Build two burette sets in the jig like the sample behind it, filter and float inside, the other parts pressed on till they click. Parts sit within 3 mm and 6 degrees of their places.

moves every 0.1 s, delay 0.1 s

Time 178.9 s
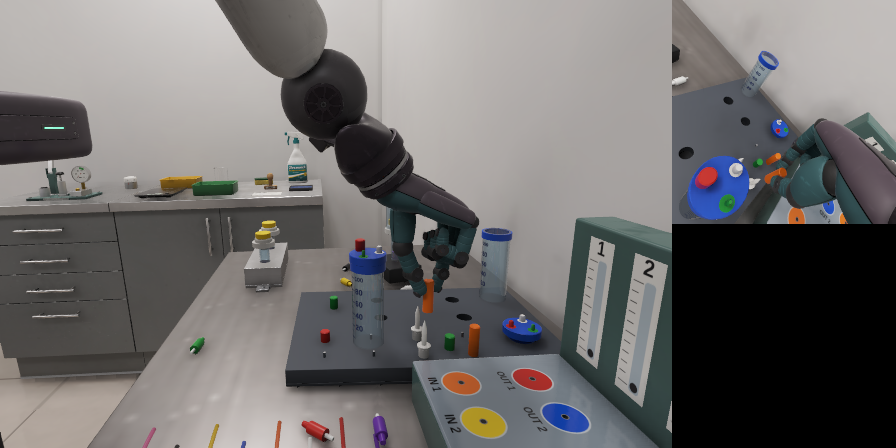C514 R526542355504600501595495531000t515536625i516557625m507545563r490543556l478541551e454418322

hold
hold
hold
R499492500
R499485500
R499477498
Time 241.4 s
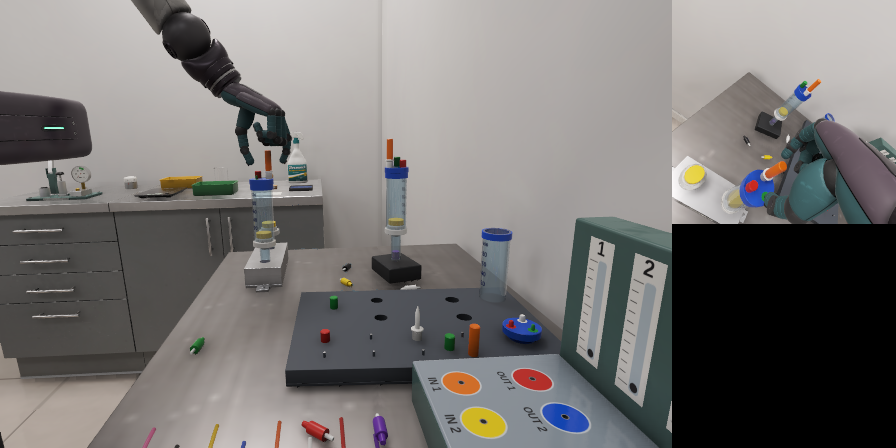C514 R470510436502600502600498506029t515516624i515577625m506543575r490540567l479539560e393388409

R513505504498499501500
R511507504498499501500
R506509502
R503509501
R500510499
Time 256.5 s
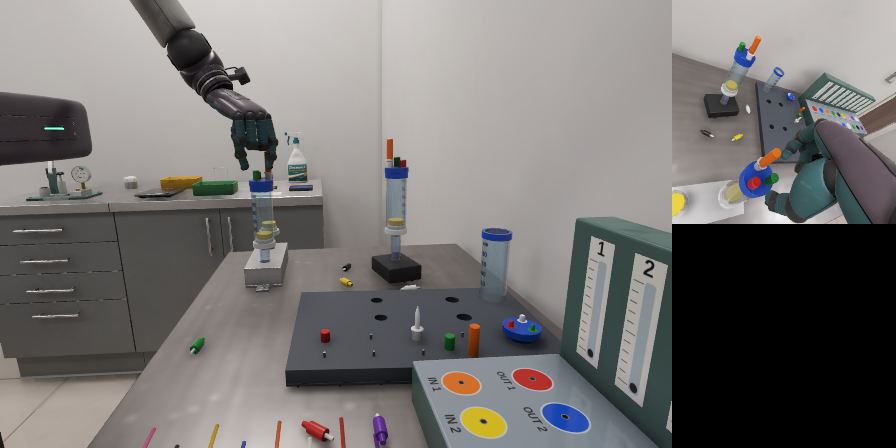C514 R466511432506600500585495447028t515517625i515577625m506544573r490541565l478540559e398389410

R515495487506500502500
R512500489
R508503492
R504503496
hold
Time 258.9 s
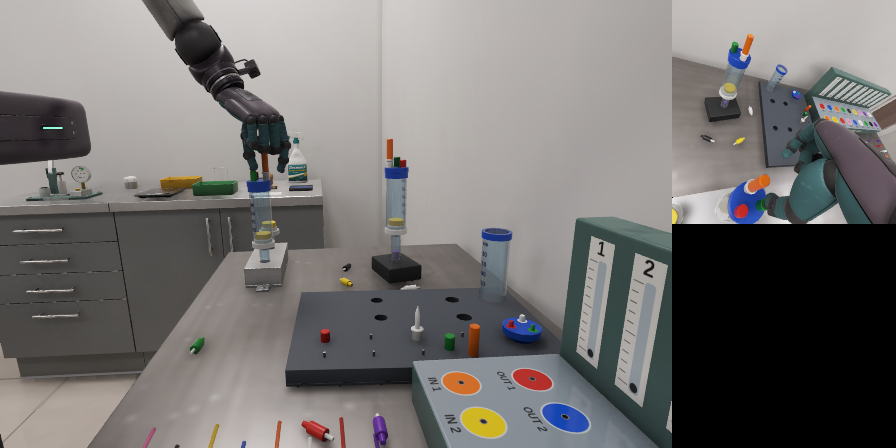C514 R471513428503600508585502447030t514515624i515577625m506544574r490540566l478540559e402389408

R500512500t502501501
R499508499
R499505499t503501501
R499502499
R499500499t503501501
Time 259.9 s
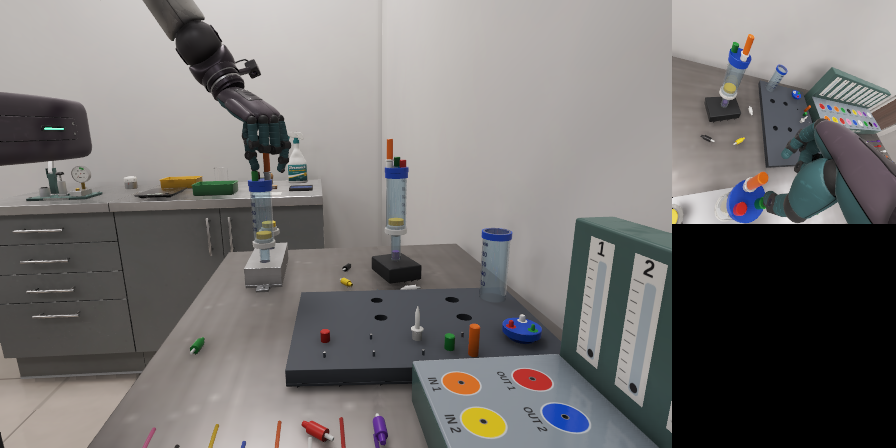C514 R471512428503600508585501447029t516517625i515577625m506544574r490540566l478540559e402388408

R499500499t501500500
Rt500499500
R499498499
R499497499
R499495499t499500499
R499493500t499508499i500494500
R496493502499499500500t499503499i500496500
R492495504498498500500t500506499i501494499m500500499r500500499
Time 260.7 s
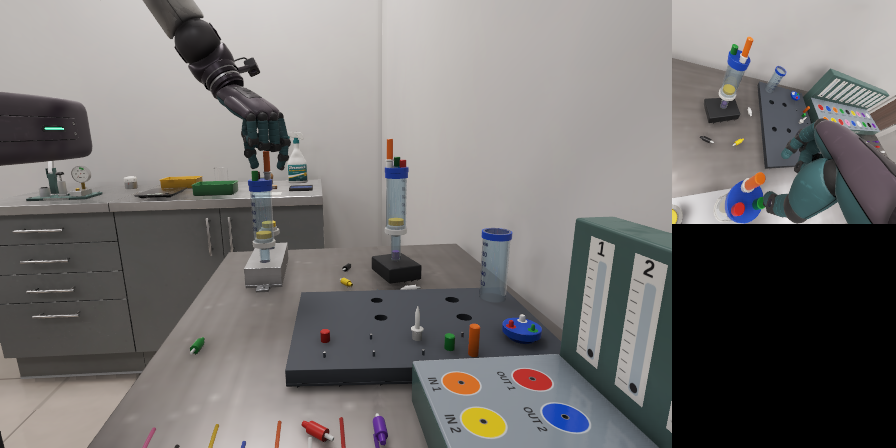C514 R471511428504600507585501447027t516518625i515576625m506544574r490540566l478540559e401388407

R488497507496496499500t500503500i500496500m501500500r500500501
R485498510494494499500i500496500m500500501r500500501
R485500510494494499500t499502501m500500501
R486501510494494499500t499503500i499496500
R489503507t500504500i500496500
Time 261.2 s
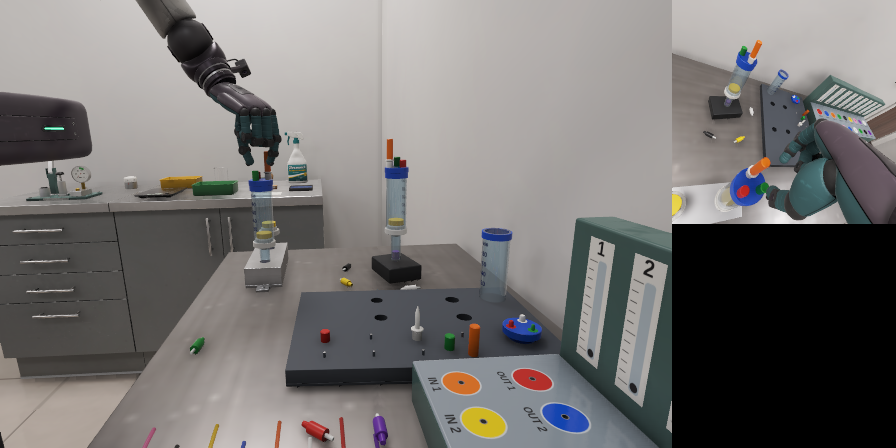C514 R467510431504600502588497452018t515523624i515569625m506543575r490540566l478540559e399388407

R492503504t500504499r500500499
R495502502t501510498i501492498m500500497r500500498l501500499
Rt500502500i500498500m500500499r500500499l501499500
Rt500506499i500494499m500500498r500500499l501500499
R499500499t500499500i500501500m500500501r500500501l500500501
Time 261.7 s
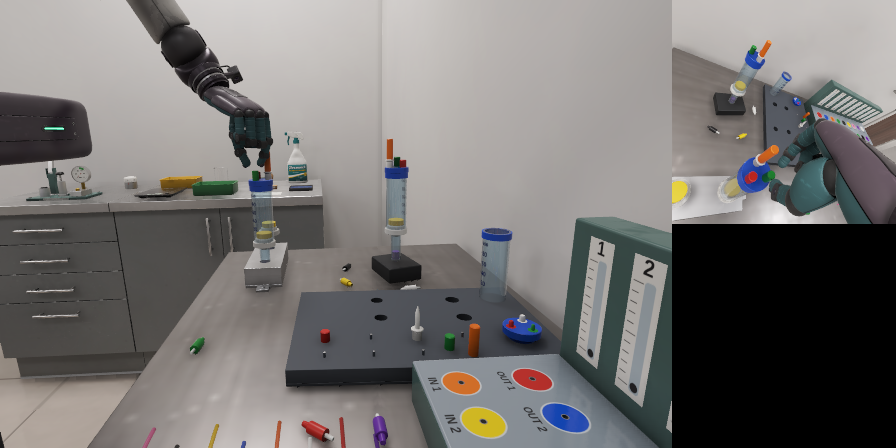C514 R464511433505600498589495455006t516532623i516562624m506543573r490540565l479539558e397388409

Rt499497501i499503501m500500502l500500501
Rm500500502
R500502499t500497501
R501506500t500499500
R502510501499500500500t500502500i500498500
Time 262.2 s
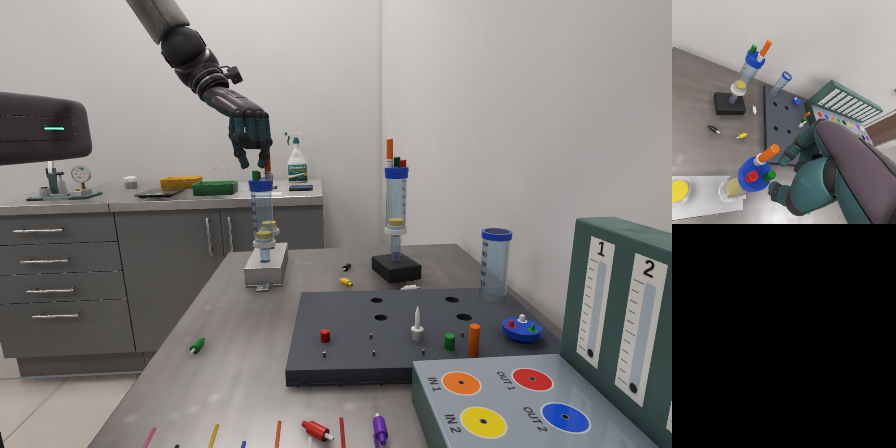C514 R464511433505600498589495455011t515528624i515565626m506543574r490540566l479539559e397389409

R502513501
R501512500
hold
hold
R499501499
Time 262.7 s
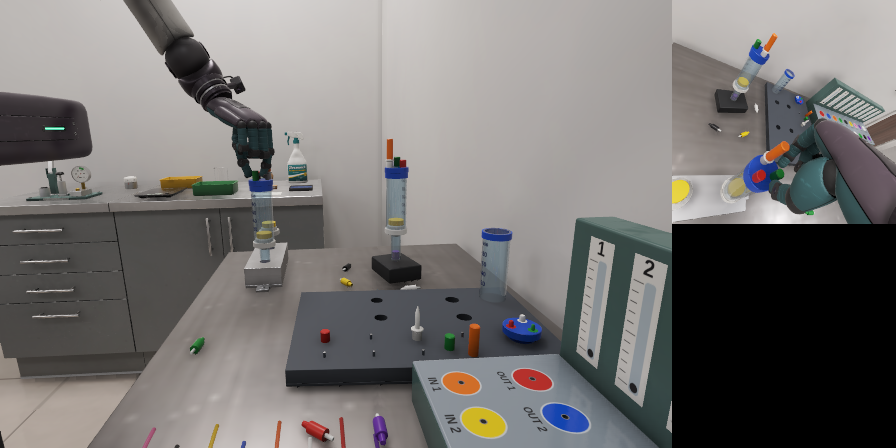C514 R465516433505600497589495455008t515530624i515564626m506543574r490540566l479539559e398392413

R499500499t500505500i501494500
hold
Rt500505500i501493500
Rt500505500i501493500
Rt500504498i500495498m500500499r500500499
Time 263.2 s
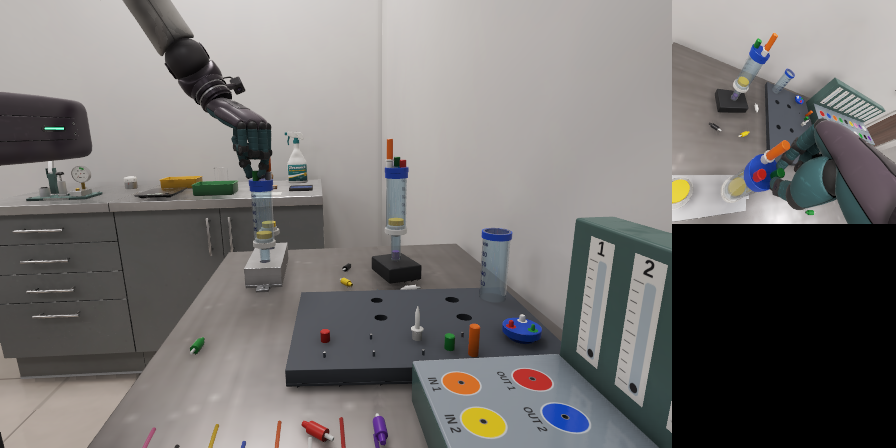C514 R464516433505600497589495455002t515534625i516558626m506543574r490540566l479539559e398392414

Rt501506498i501493497m500500497r500500497l500500498
hold
R500498499i501495498m500500497r500500497l501500497
R499496499m500500497r500500497
R499495499m500500497l501500498
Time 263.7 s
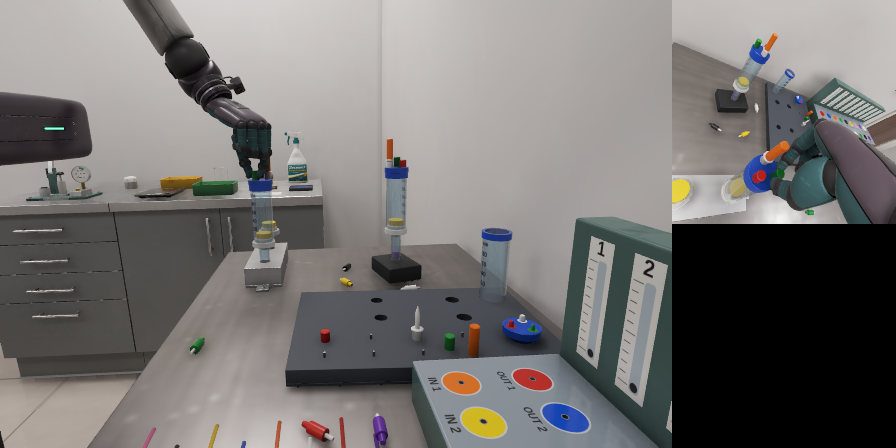C514 R465516433505600497589495455001t515534624i516557626m507544571r490540563l479539557e398392413

R499495499
Rm500500497r500501498l500501498
hold
hold
R497499501499501499500
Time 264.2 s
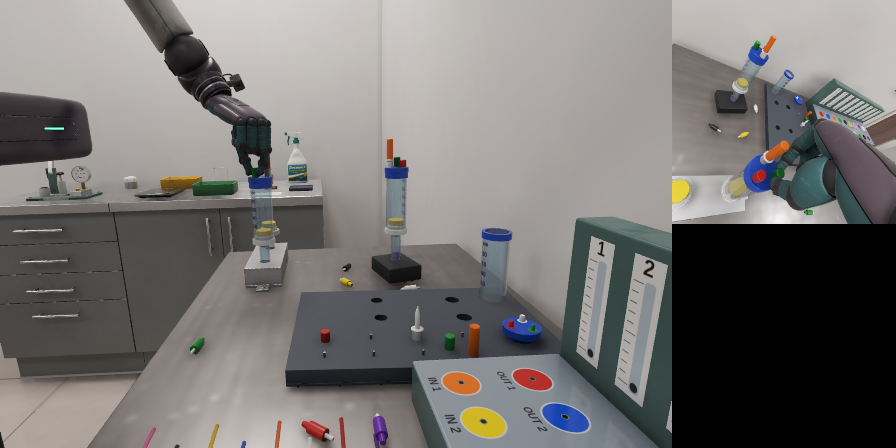C514 R464514433505600498589495455001t515534624i516557626m507544567r490541560l479540554e398391413

R494499502498502498500r499501499
R492499504497503497500
R491499504497503496500
R491500504497503496500
R492502504497503496500
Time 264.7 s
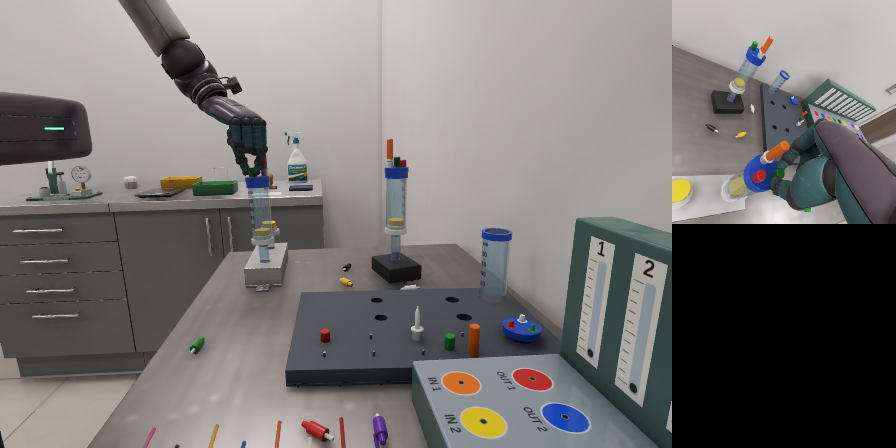C514 R462514434508600494588490453001t515534624i516557626m507544567r490541559l479540554e396392414

R494504503
R497505501
hold
hold
R502500497501500501500
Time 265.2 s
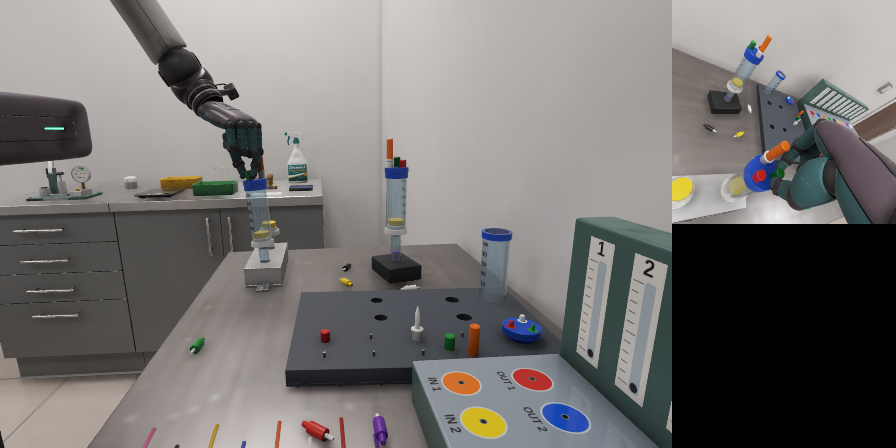C514 R461516435511599492586487451001t515534624i516557626m507544567r490541559l479540554e394395417

R504500495503500502500
R505500493504500503500
R506500492504500504500
R506499492504500504500
R506500492503500503500
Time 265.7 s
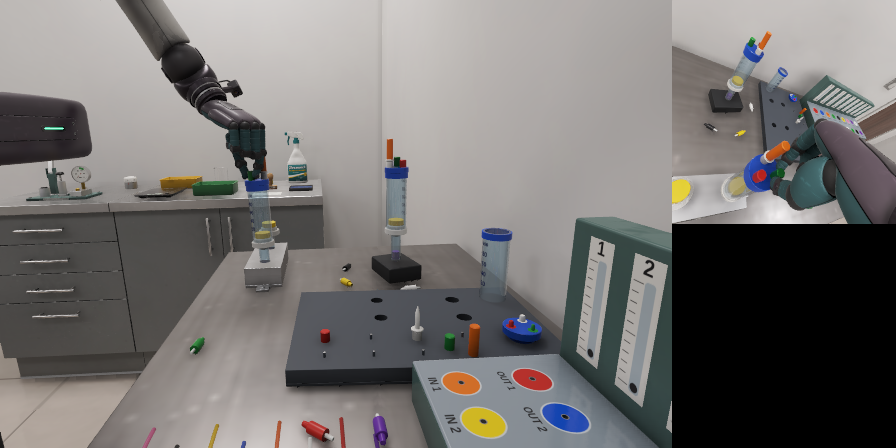C514 R463516434507600496586492450001t515534624i516557626m507544567r490541559l479540554e396393416

R504500494502500502500
hold
hold
hold
R500500498501499500500
R500500497501498501500
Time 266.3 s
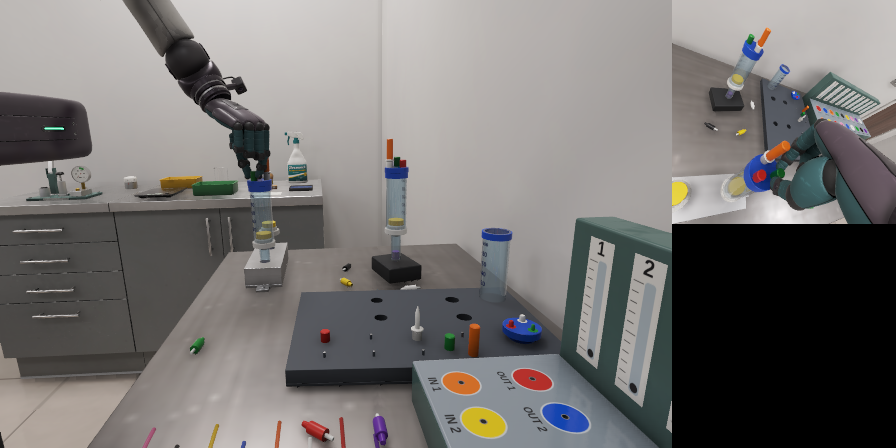C514 R464516432505600498587495450001t515534624i516557626m507544567r490541559l479540554e398392414

R500500497501498501500
hold
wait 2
Rt500504499i500496499
Rt500501500i500499500
Rt500499500i500501500
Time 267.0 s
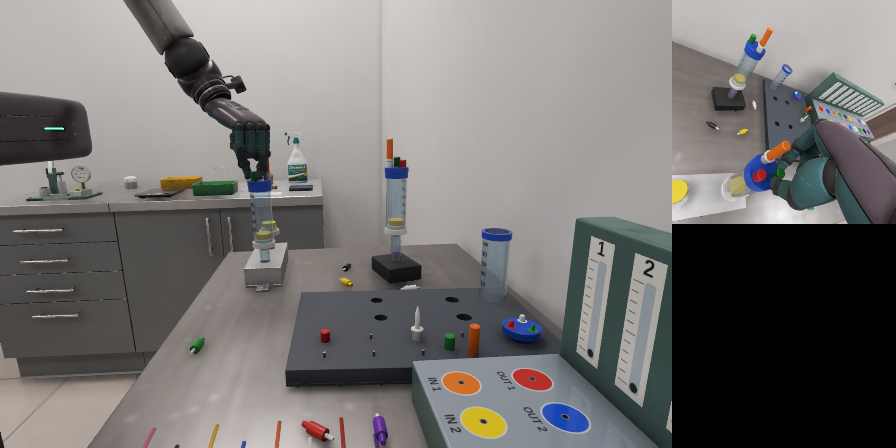C514 R464516432504600499588496452002t515534625i516558626m507544567r490541559l479540554e398392413

Rt500497500i500503500
Rt500495500i499505500
Rt500493500i499508500m500500502r500500502l500500502
Rt500496500i499505500m500501504r500499505l500499504
Rt500499500
Rm499501503r500499504l501499503
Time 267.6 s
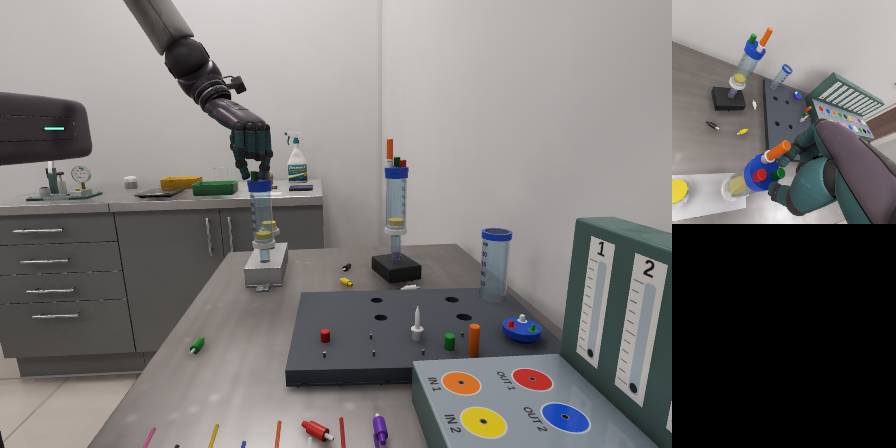C514 R464516432504600499588496452012t515527625i515565626m507544569r490541561l478540556e398392413

Rr500500502l500500502
R500498499m500500502r500500502
R500494499m500500502l500500501
R500489499
R499486499
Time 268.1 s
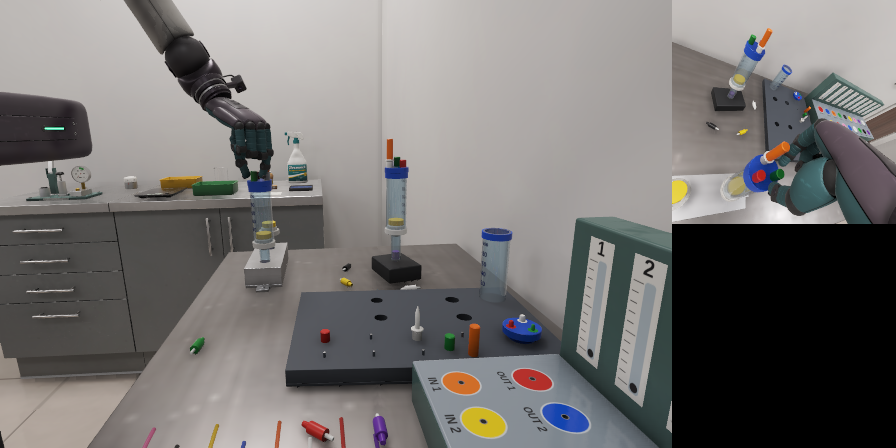C514 R464515432504600499588496452012t515528625i515565626m506544572r490540566l478539560e398391413

R499486499m500499501
R499489499
Rm500499501
hold
hold
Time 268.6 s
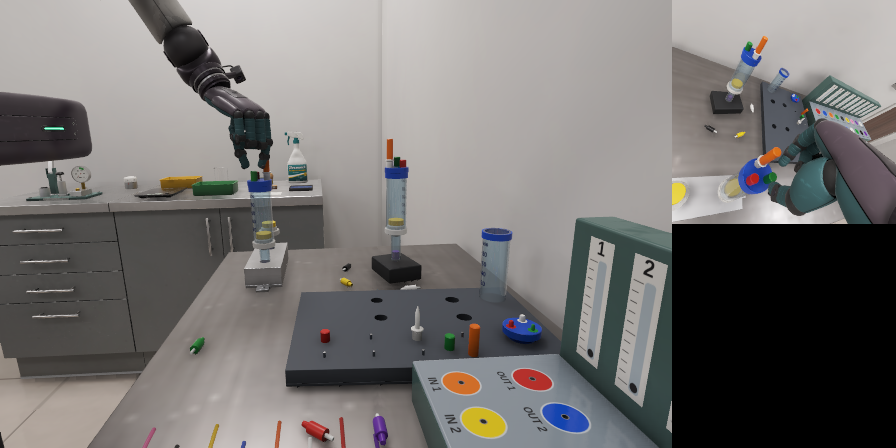C514 R464511432504600499588496452011t515528625i515565626m506543574r490540566l478539560e398389409

hold
R499504500
R499509500500500499500t500502499i500497499
R499512500t500502500i500498500
R499512500499500499500
R499509499
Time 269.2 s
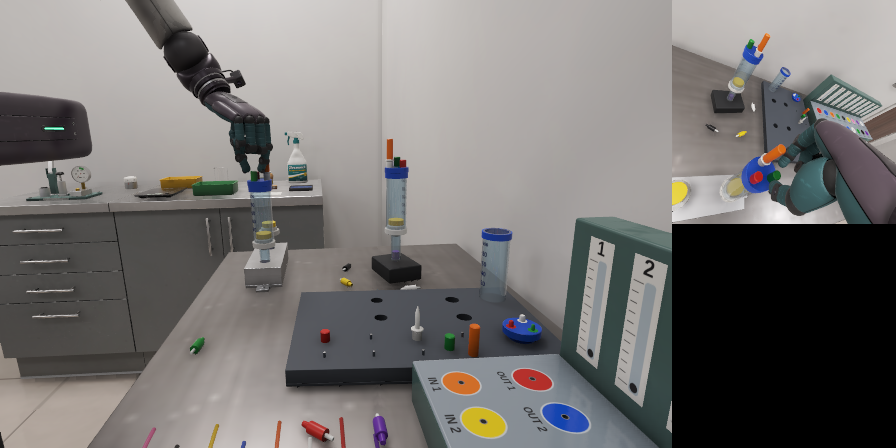C514 R464514432504600499588496452009t515530624i515564626m506543574r490540566l478539560e398390411

hold
hold
Rt500505500i501493500
hold
Rt500506500i501493500
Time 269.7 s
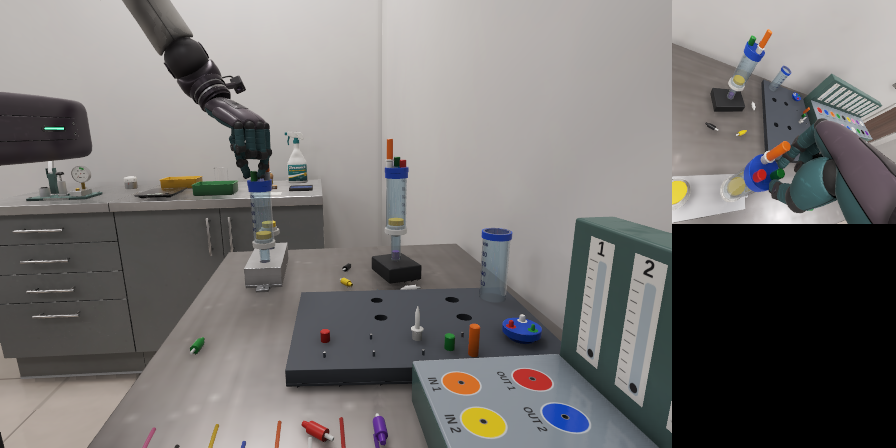C514 R464516432505600498588495452005t515532625i516560626m506543574r490540566l478539560e398392413

Ri501494500
Rt501505498i501494498r500500499l501500499
Rt501506498i501493497m500500497r500500497l501500497
hold
R500498499m500500497r500500497
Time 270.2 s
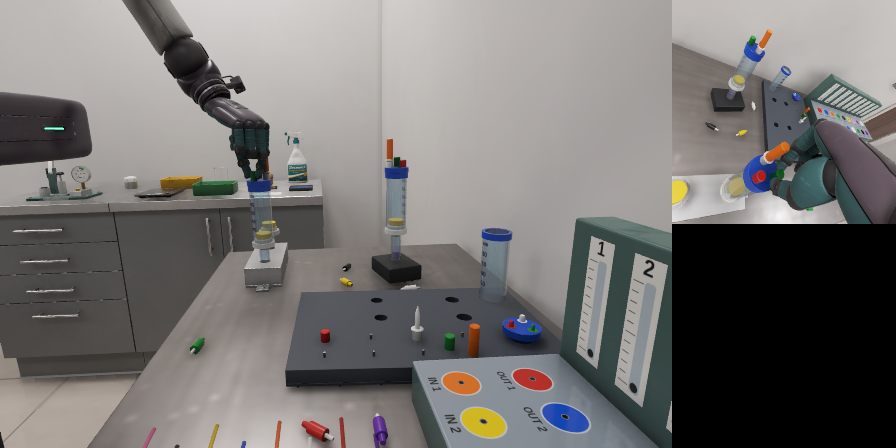C514 R464516432505600498588495452001t515534625i516557626m506543572r490540564l479539558e398392413

R500497499m500500497r500500497l500500498
R499496499
R499495499m500500497r500501498l500501498
hold
hold
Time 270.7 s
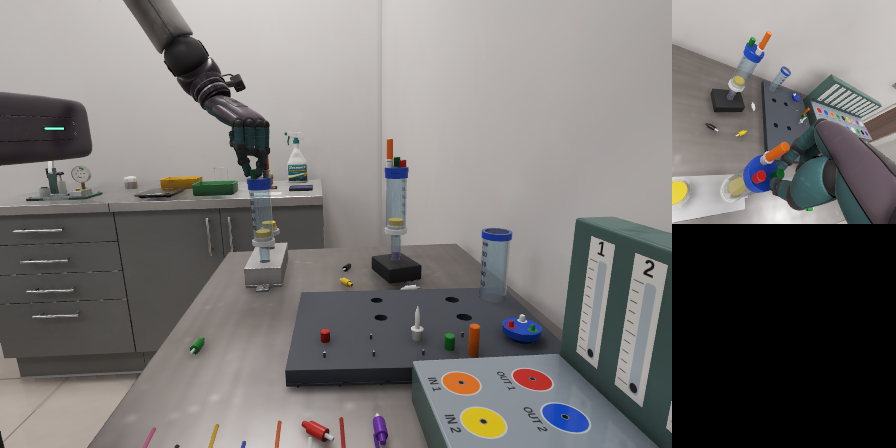C514 R464515432505600498588495452001t515534625i516557626m506544568r490540560l478540555e398391413

Rm500501498r500501499l500501499
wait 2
R498499501499500499500
R496499504498500498500
R494499506497500497500
R493499506497500497500
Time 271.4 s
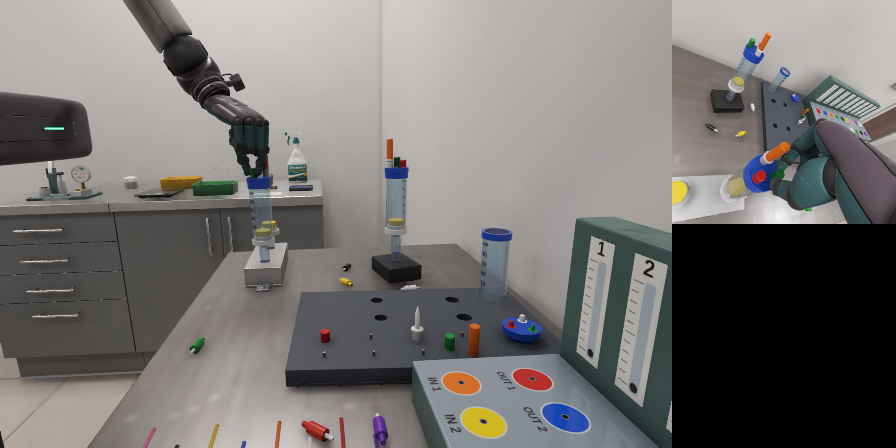C514 R464514433506600497588494452002t515534625i516557626m506545566r490541559l478541554e397391413

R493500506497500497500
R493501505497500497500
R495503504
R497504501
hold
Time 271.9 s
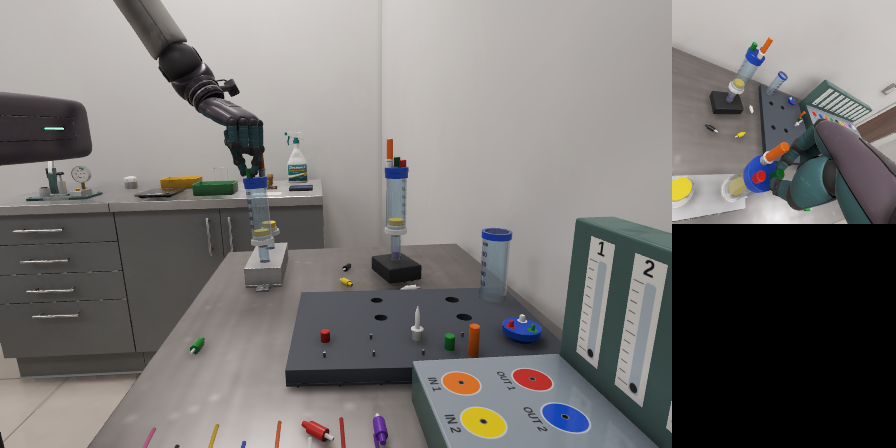C514 R461515435510599493587488452002t515534625i516557626m506545566r490541559l478541554e394393416

hold
R502500497501500501500
R504500495503500502500
R506500493503500503500
R506500492504500503500
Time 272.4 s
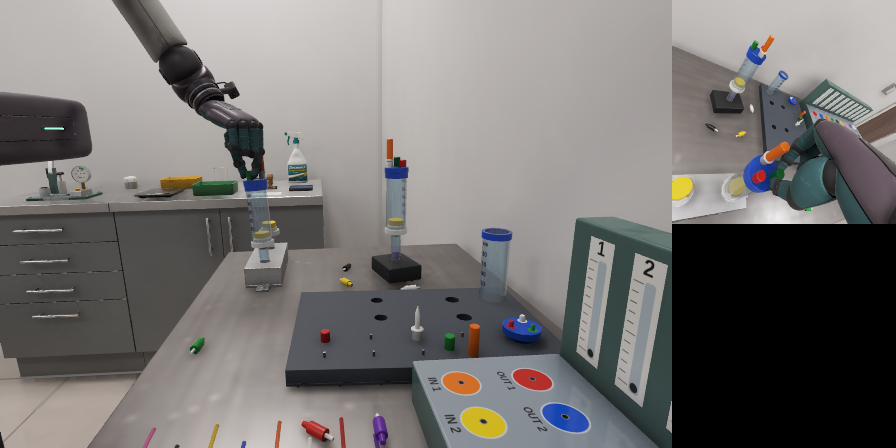C514 R462516435509599494587489452002t515534625i516557626m506545566r490541559l478541554e395394416

R506500492504500503500
R506500492503500503500
hold
R502500496501500502500
R500500499501500501500
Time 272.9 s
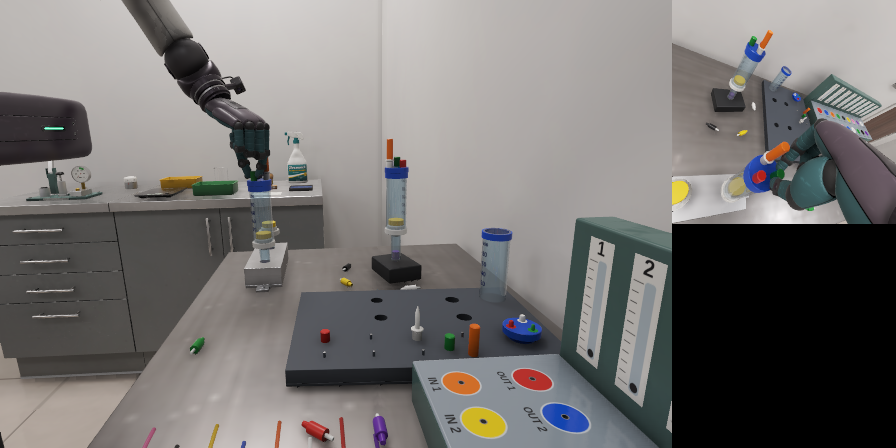C514 R464516432505600498588495452002t515534625i516557626m506545566r490541559l478541554e398392414

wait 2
Rt500505499i500496499
Rt500502500i500499500
Rt500499500i500501500
Rt500496500i500503500
Rt500494500i499505500
Rt500493499i499508499m500500502r500500502l500500502
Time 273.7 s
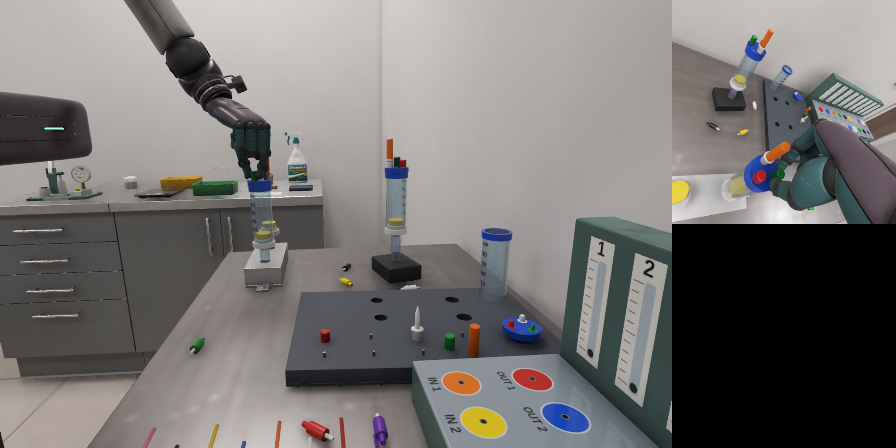C514 R464516433504600499588496452004t515532625i516558626m506545566r490541559l478541554e398392413

Rt500497500m500501503r500499505
Ri500503500m500499506
R500498498t500501500m500498504r500499503l500500502
R500494498m500499504r500500502
R499489498r500500502
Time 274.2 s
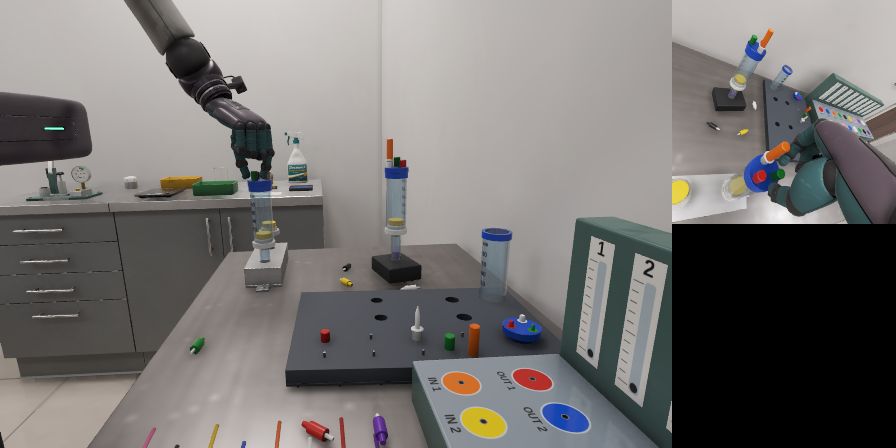C514 R464516433504600499588496452012t515527625i515566626m506544571r490540564l478541556e398392413

R499486499m500500502l501498503
R499486499
R499489499
hold
hold
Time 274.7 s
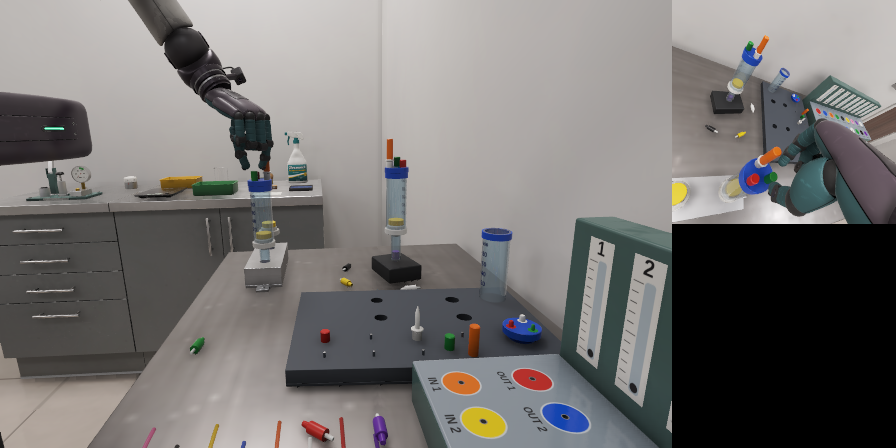C514 R464511432504600499588496452011t515528624i515565626m507543574r490540566l479539560e398389410

hold
hold
R500491499
R500482499t500495500i499506500
R500470499t500483500i499517500
R501464498i500516500
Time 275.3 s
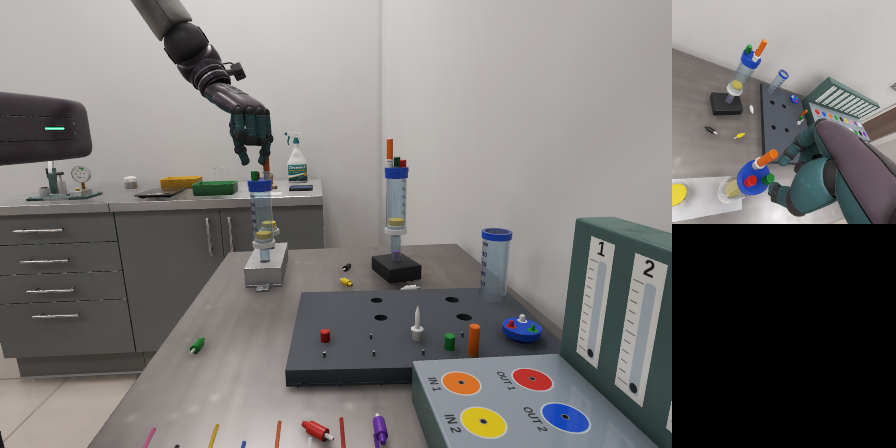C514 R464509432504600499588496452013t515527624i515566626m507543574r490540566l479539560e397387408

R507467493
R515476487
R528490478500499500500
R539501470
R547511463500498500500
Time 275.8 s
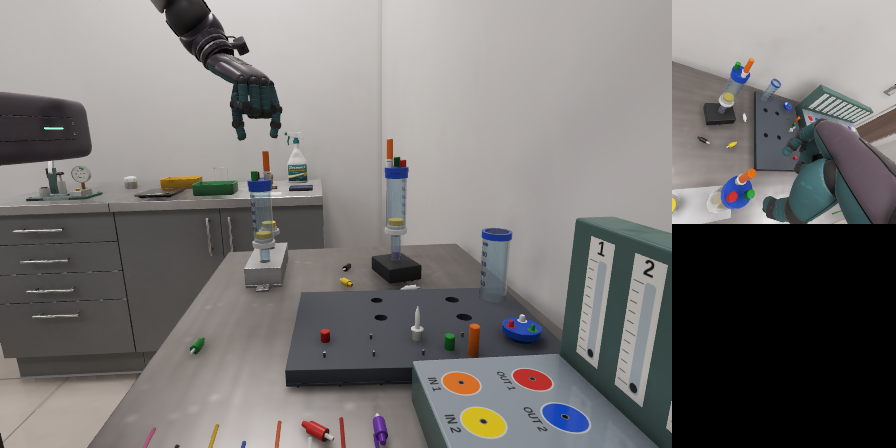C514 R469498429504600499588496452037t515511624i515582626m506543574r490540566l479539560e397382399

R551517459
R553521458500498500500
R553524458500498500500e541517508
R553525458e544520507
R553526458500498500500
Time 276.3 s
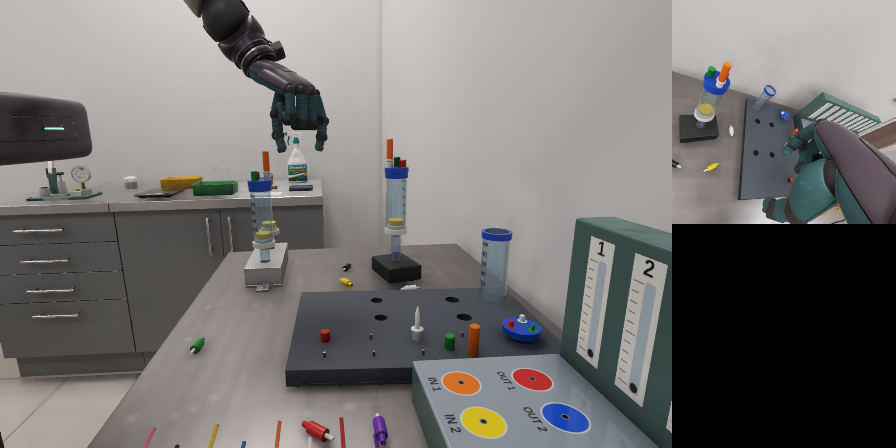C514 R489505415503600499589496455037t515511624i515582626m506543574r490540566l479539560e409387402

R552527458
R552527459500498500500
R552527459
R552527459501498500500
R552528459
